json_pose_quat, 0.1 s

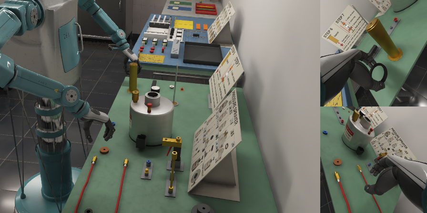R 332 -346 180, 0 0 -100, 87 50 0, 40, tips 15 19 124, 24 74 125, 6 74 125. L 303 532 80, 0 0 -100, -94 34 0, 61, tips 15 -8 125, 24 -85 126, 6 -84 126. Base. Camera 607 -1321 868, -5 88 -48, 99 10 6
{"right": {"position": [0.332, -0.346, 0.180], "rotation": [0.003, 0.502, 0.865, 0.000], "gripper": 0.040, "thumb": [0.015, 0.019, 0.124], "index": [0.024, 0.074, 0.125], "middle": [0.006, 0.074, 0.125]}, "left": {"position": [0.303, 0.532, 0.080], "rotation": [0.000, -0.573, 0.820, 0.000], "gripper": 0.061, "thumb": [0.015, -0.008, 0.125], "index": [0.024, -0.085, 0.126], "middle": [0.006, -0.084, 0.126]}, "base": [0.000, 0.000, 0.000]}

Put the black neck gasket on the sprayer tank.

{"right": {"thumb": [0.015, 0.018, 0.124]}, "left": {"position": [0.303, 0.530, 0.106], "gripper": 0.046, "thumb": [0.015, -0.018, 0.124], "index": [0.024, -0.080, 0.126], "middle": [0.006, -0.078, 0.125]}}
